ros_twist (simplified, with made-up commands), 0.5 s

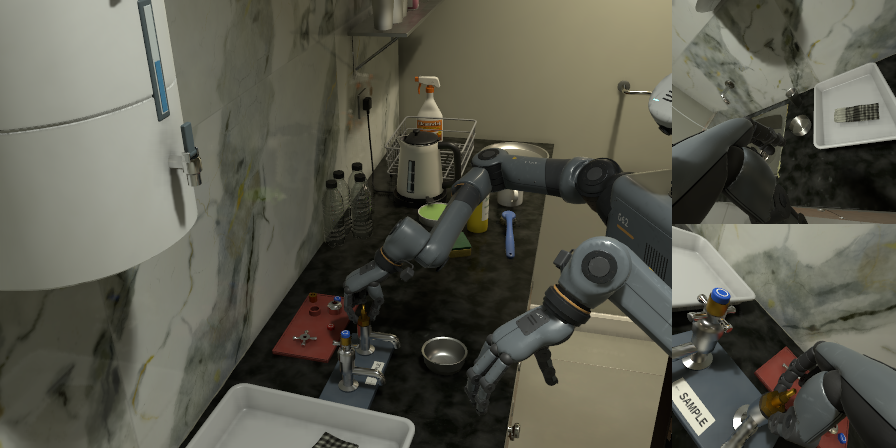R 625 -261 967, 1 0 -100, 97 -25 1, 10, tips 15 26 123, 25 62 124, 6 45 63, -14 43 56. L 523 306 1208, 0 0 -100, -100 0 0, 96, tips 17 13 122, 29 -106 123, 6 -107 125, -18 -107 121. Base. Camera 890 1052 1895, -14 -88 -46, -98 19 -5

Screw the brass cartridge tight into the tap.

right_twist: {linear: {x: 0.001, y: -0.005, z: 0.024}, angular: {x: -0.01, y: 0.01, z: -0.06}}
right_gripper: {position: 0.015}
right_thumb: {thumb_x: -0.013, thumb_y: -0.046, thumb_z: 0.010}
right_index: {index_x: 0.004, index_y: 0.040, index_z: 0.013}
right_middle: {middle_x: 0.000, middle_y: 0.000, middle_z: 0.000}
right_ring: {ring_x: 0.000, ring_y: 0.000, ring_z: 0.000}
left_twist: {linear: {x: 0.000, y: 0.000, z: 0.000}, angular: {x: 0.00, y: 0.00, z: 0.00}}
left_gripper: {position: 0.096}
left_thumb: {thumb_x: 0.000, thumb_y: 0.000, thumb_z: 0.000}
left_index: {index_x: 0.000, index_y: 0.000, index_z: 0.000}
left_middle: {middle_x: 0.000, middle_y: 0.000, middle_z: 0.000}
left_ring: {ring_x: 0.000, ring_y: 0.000, ring_z: 0.000}
cmd_vel: {linear: {x: 0.000, y: 0.000}, angular: {z: 0.000}}
